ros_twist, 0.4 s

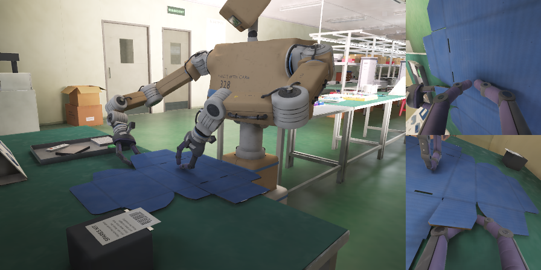R 473 -178 816, 18 81 -55, 96 -4 26, 3, tips 0 -10 146, 0 10 147. L 355 -33 823, 4 -62 -79, 2 79 -62, 2, tips 0 9 146, 0 -10 147. Base. Camera 950 749 1159, -65 -73 -23, -75 66 1

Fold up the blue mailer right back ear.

right_twist: {linear: {x: 0.000, y: 0.000, z: 0.000}, angular: {x: 0.00, y: 0.00, z: 0.00}}
right_gripper: {position: 0.005}
right_thumb: {thumb_x: 0.000, thumb_y: 0.000, thumb_z: 0.000}
right_index: {index_x: 0.000, index_y: 0.000, index_z: 0.000}
left_twist: {linear: {x: 0.001, y: 0.001, z: -0.013}, angular: {x: 0.00, y: 0.00, z: 0.00}}
left_gripper: {position: 0.006}
left_thumb: {thumb_x: 0.000, thumb_y: 0.008, thumb_z: 0.003}
left_index: {index_x: 0.000, index_y: 0.000, index_z: 0.000}
cmd_vel: {linear: {x: 0.000, y: 0.000}, angular: {z: 0.000}}
